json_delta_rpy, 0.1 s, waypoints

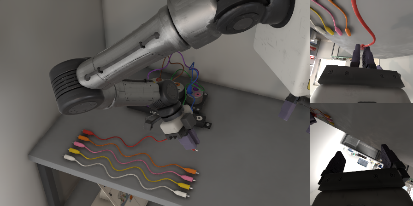R 126 -67 983, -36 61 -71, -31 -79 -53, 94. L 205 219 911, -43 -39 -81, 66 -75 1, 11. Base. Camera -582 568 1827, 71 -22 -66, -29 -96 0

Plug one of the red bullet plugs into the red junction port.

{"right": {"position": {"x": 0.1, "y": 0.0, "z": 1.1}, "rotation": {"roll": -0.2, "pitch": -0.3, "yaw": 0.1}}, "left": {"position": {"x": 45.5, "y": 4.1, "z": 26.5}, "rotation": {"roll": 10.0, "pitch": -11.1, "yaw": -13.1}, "grip": 0.00}, "base": {"forward": 0.1, "left": 0.1, "turn_left": 0.0}}
